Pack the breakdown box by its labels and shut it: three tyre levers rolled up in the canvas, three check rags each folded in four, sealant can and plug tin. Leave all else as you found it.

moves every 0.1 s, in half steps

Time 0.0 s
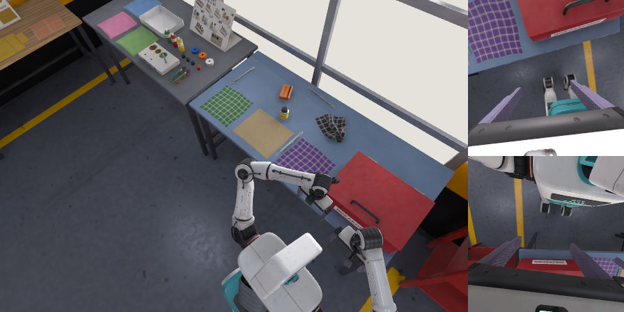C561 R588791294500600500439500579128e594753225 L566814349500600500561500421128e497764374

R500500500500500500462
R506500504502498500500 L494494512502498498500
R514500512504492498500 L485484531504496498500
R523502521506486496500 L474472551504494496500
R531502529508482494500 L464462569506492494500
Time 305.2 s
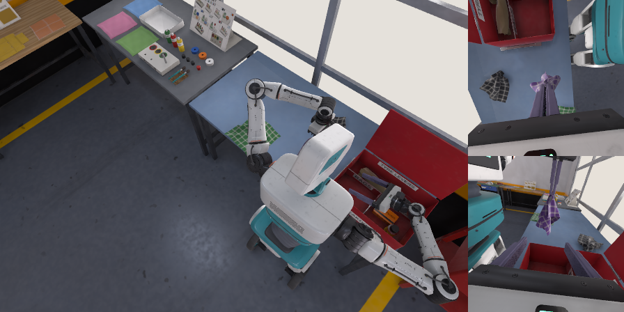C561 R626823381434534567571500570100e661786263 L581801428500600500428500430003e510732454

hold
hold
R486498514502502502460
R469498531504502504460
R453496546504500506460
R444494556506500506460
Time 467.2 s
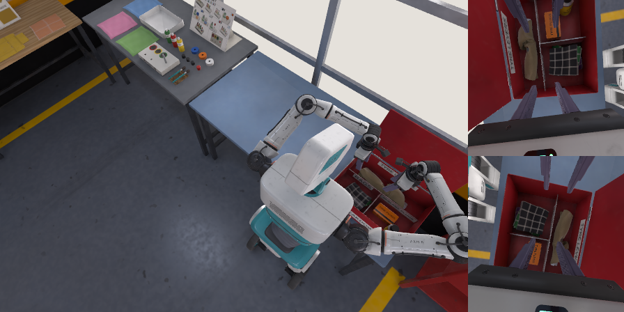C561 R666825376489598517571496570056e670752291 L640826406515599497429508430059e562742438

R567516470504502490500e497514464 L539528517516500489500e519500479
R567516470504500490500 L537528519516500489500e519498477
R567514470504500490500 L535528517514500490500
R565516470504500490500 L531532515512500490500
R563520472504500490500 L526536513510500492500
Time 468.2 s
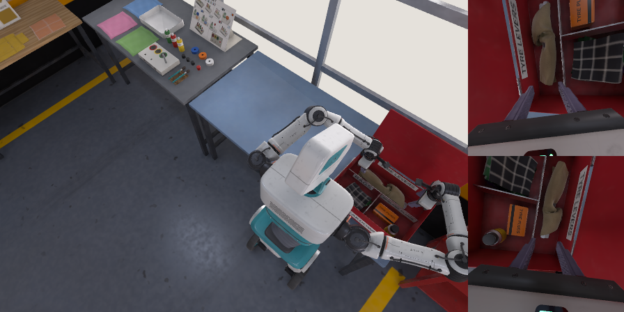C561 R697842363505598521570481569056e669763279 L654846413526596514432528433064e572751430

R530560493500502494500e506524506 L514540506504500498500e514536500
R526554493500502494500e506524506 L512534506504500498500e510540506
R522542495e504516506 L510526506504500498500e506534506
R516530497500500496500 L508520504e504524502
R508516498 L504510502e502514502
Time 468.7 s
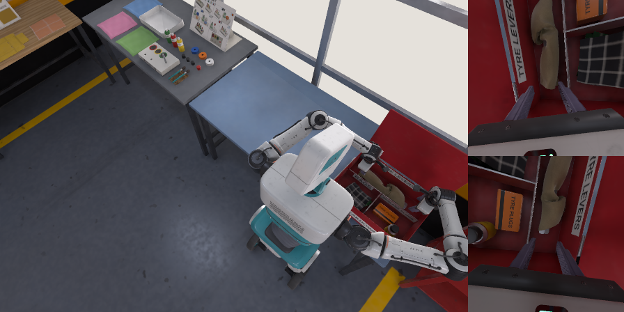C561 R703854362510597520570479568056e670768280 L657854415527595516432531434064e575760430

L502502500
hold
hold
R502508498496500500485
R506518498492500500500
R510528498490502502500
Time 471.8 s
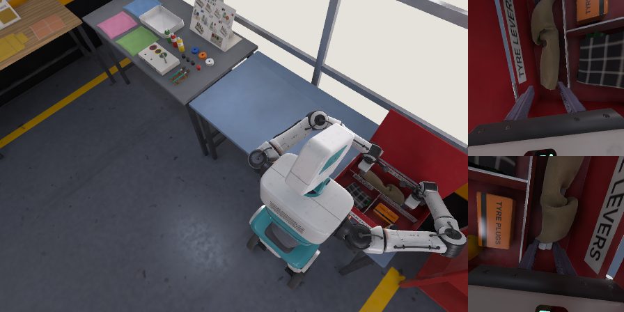C561 R699873368507600506571491570038e675772300 L657854414527595517432531434064e575761430

hold
hold
hold
R500500498500500502462
hold
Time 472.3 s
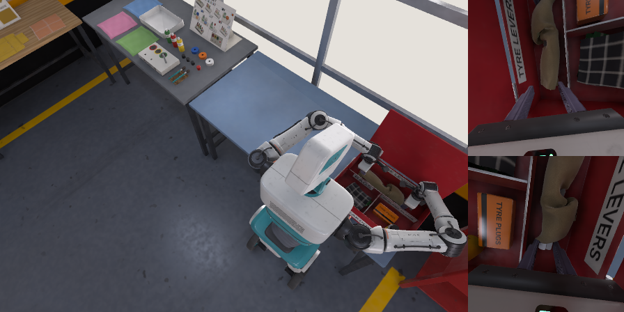C561 R699873368506600506571491570038e675771300 L657854414527595517432531434064e575761430

R500500500
hold
hold
hold
hold
hold
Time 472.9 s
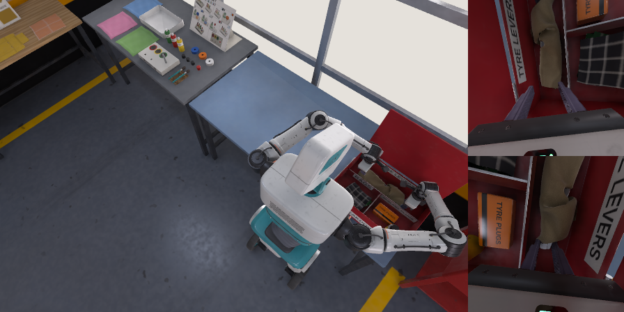C561 R699873368506600506571491570031e675772300 L657854414527595517432531434064e575761430

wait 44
R500502500
hold
hold
hold
hold
hold
hold
hold
hold
hold
hold
R500500500502500498500
R500498500
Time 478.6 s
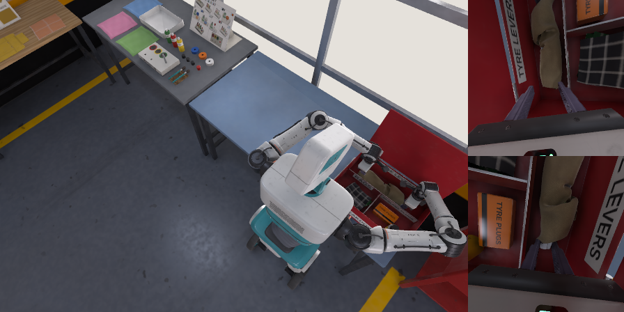C561 R699873368507600507571491569031e675772300 L657854414527595517432531434064e575761430

R500494500502500498500
R498492500502498498500
R498492500502496498500
R498494498502492498500
R498496498500490500500
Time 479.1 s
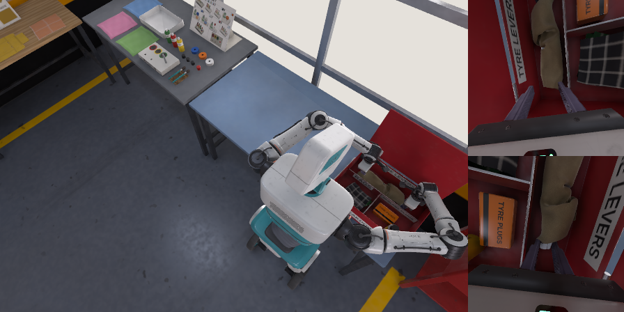C561 R699872368508599508570488571031e675771298 L657854414527595516432531434064e575761430

R498498498500490500500
R498498498500490500500
R498498496500490500500
R498498498
R498498500500494500500
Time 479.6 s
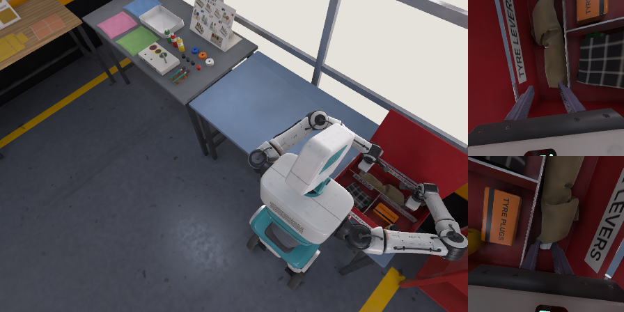C561 R699872367508599509565488575031e674771297 L657854414527595517432531434064e575761430

hold
hold
hold
hold
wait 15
R500498500500500500500 L500504500498500502494
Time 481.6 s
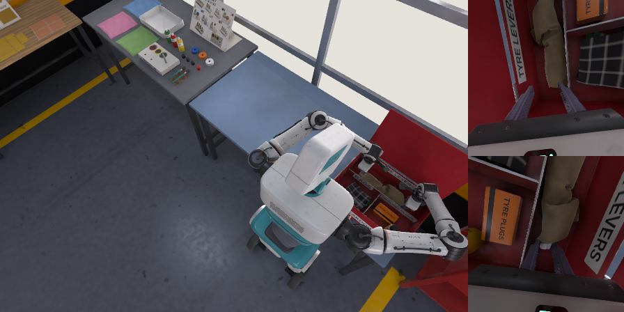C561 R699872367508599509564489576031e674771297 L657854414527595517432531434064e575761430

L498510502496500504500
R500498500500502500500 L498516502496500506500
R500498502502504500500 L500516504494498508500
R502498502502504500500 L500518500492500508500
R502500502500506500500 L500518502492500508500
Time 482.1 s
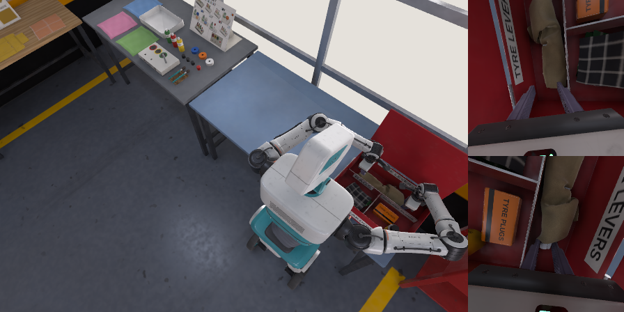C561 R699872367508599509565489575031e674771297 L657858415521597512430523432058e577766430

R502498502500506500500 L498520502492500508500
R502498502502506500500 L498518502494500508500
L498514502496500506500
L498510500496500504500
R500498502500502500500
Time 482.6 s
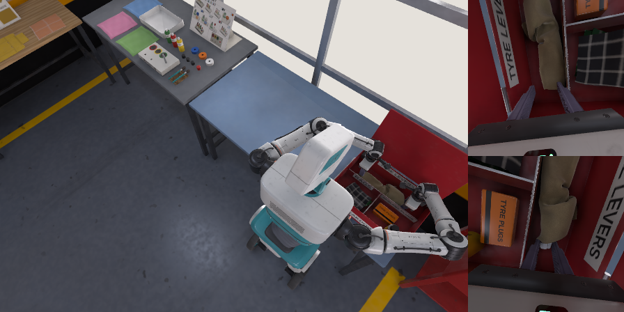C561 R699872367508599509568488572030e675771297 L657862415514599507429515431058e578772428

hold
hold
hold
hold
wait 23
R500498500500504500500
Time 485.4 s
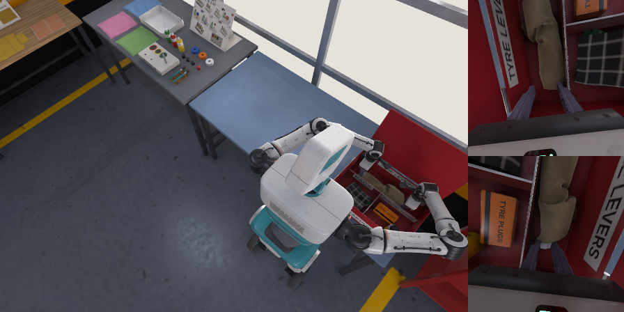C561 R699872368508599508569489572030e675771298 L657862415514599506429514431058e578772428

R500498500500506500500
R500498502500508500500
R500500502500508500500
R502500500500508500500
R502502498500506500500
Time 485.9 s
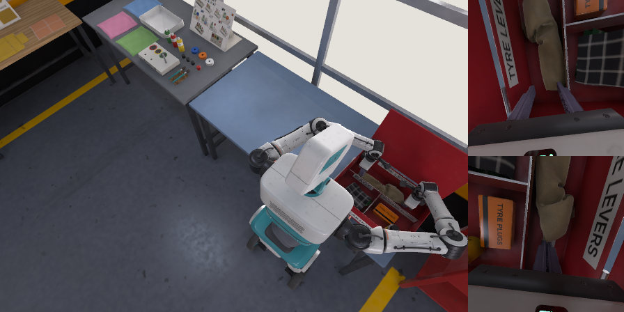C561 R699872368508599508573489567002e675771298 L657862415514599506429514431058e578772428

R500500500
hold
R500500500
hold
R500500500500500500522
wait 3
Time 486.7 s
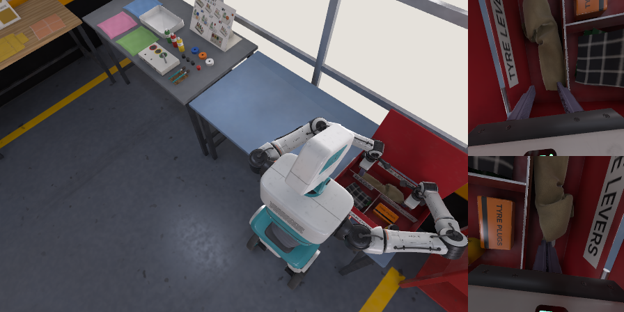C561 R699872368508599508574489566002e675771298 L657862415514599506429514431058e578772428

hold
hold
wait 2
R500492498500500500534 L500486500500500500503
R502482496500498500500 L498468498
R502472494500496500500 L494450496
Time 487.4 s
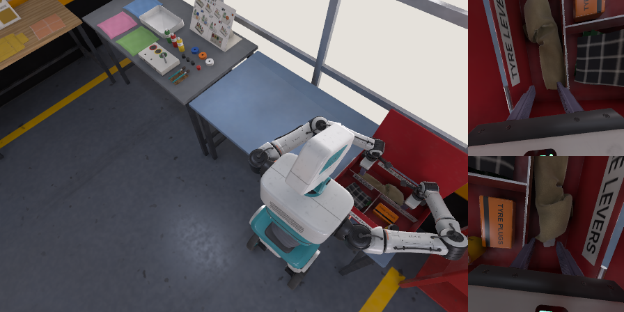C561 R699870368508599508573488567058e674770297 L657859415514599506429514431058e577770429

R500466494500496500500 L492438494e490456506
R496462502500496500500e498482494 L488434498e486452508
R490466506498496502500 L482438503498500502500e482460515
R482472515 L472442507494500502500e473464527
R479478521 L464448513494500500500e465464535
